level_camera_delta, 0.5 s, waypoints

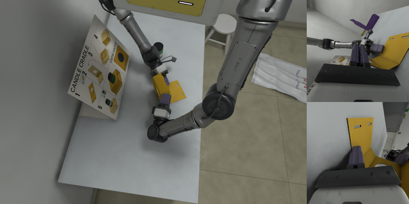R 85 941 535, 47 56 -68, 32 -83 -46, 0. L 78 828 403, 23 -20 95, 29 95 13, 3. Base. Camera 955, 2 91 41, 100 -2 0

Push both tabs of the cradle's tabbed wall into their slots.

R497507500502500501500 L507500504496500509497 B500500500
